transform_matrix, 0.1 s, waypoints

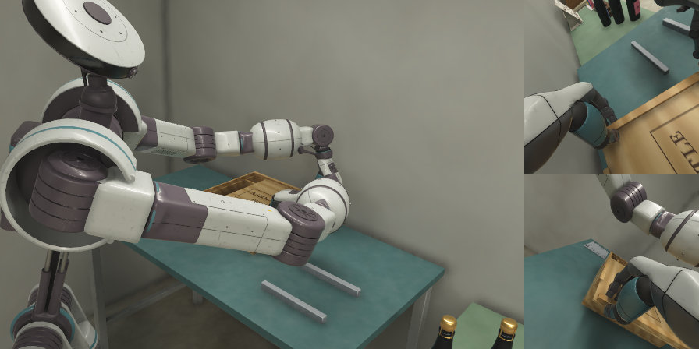R 576 378 133, -18 24 -95, -56 77 30, 13, tips 21 41 154, 31 74 155, 6 75 154. L 775 524 133, -17 24 -95, -56 77 30, 14, tips 22 -42 154, 30 -76 155, 5 -76 155. Base. Camera 183 -1071 930, 20 90 -38, 98 -20 4
right matrix: -0.811 -0.558 -0.177 0.576 -0.585 0.773 0.245 0.378 0.000 0.302 -0.953 0.133; gripper: 0.013; thumb: 0.021 0.041 0.154; index: 0.031 0.074 0.155; middle: 0.006 0.075 0.154
left matrix: -0.809 -0.562 -0.174 0.775 -0.588 0.771 0.245 0.524 -0.003 0.300 -0.954 0.133; gripper: 0.014; thumb: 0.022 -0.042 0.154; index: 0.030 -0.076 0.155; middle: 0.005 -0.076 0.155
base: 0.000 0.000 0.000

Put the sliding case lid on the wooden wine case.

right matrix: -0.819 -0.550 -0.167 0.551 -0.574 0.780 0.247 0.414 -0.005 0.298 -0.954 0.133; gripper: 0.000; thumb: 0.019 0.051 0.151; index: 0.030 0.068 0.153; middle: 0.006 0.071 0.152
left matrix: -0.808 -0.561 -0.181 0.749 -0.589 0.772 0.236 0.558 0.008 0.298 -0.955 0.133; gripper: 0.000; thumb: 0.025 -0.052 0.151; index: 0.030 -0.070 0.153; middle: 0.006 -0.073 0.154
base: 0.000 0.000 0.001
